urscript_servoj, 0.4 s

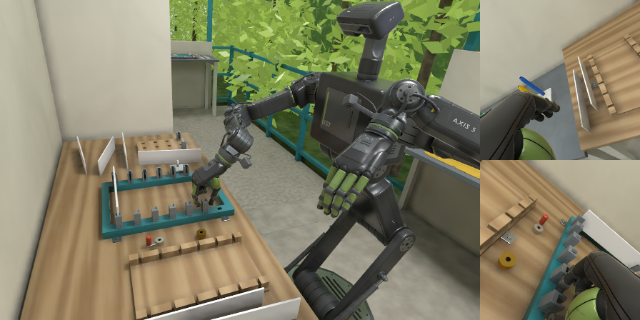R joints 64 21 -77 98 29 -84 73, 531 -25 896, 4 0 -100, 100 -2 3, 14, tips 15 26 125, 16 67 126, 7 45 65, -10 42 59, -22 41 53. L joints 106 89 -78 139 78 -92 62, 349 339 1106, 0 0 -100, -97 -25 0, 96, tips 15 12 123, 21 -106 124, 4 -106 125, -13 -107 122, -28 -104 102. Torso joints 436. Base. Camera 768 747 1434, -37 -82 -43, -92 38 7
servoj([1.1124, 0.3607, -1.3390, 1.7017, 0.5017, -1.4737, 1.2820]) # right
rq_move(217) # right
set_thumb([0.015, 0.026, 0.125]) # right
set_index([0.016, 0.067, 0.126]) # right
set_middle([0.007, 0.045, 0.065]) # right
set_ring([-0.010, 0.042, 0.059]) # right
set_little([-0.022, 0.041, 0.053]) # right
servoj([1.8528, 1.5561, -1.3649, 2.4189, 1.3647, -1.5971, 1.0734]) # left
rq_move(0) # left
set_thumb([0.015, 0.012, 0.123]) # left
set_index([0.021, -0.106, 0.124]) # left
set_middle([0.004, -0.106, 0.125]) # left
set_ring([-0.013, -0.107, 0.122]) # left
set_little([-0.028, -0.104, 0.102]) # left
set_torso([0.436])
set_base([0.000, 0.000, 0.0000])

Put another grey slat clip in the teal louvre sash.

servoj([1.1174, 0.3582, -1.3346, 1.7015, 0.5063, -1.4790, 1.2790]) # right
rq_move(214) # right
set_thumb([0.014, 0.026, 0.125]) # right
set_index([0.015, 0.068, 0.125]) # right
set_middle([0.007, 0.044, 0.073]) # right
set_ring([-0.010, 0.041, 0.064]) # right
set_little([-0.021, 0.039, 0.058]) # right
set_base([0.000, 0.000, 0.0001])
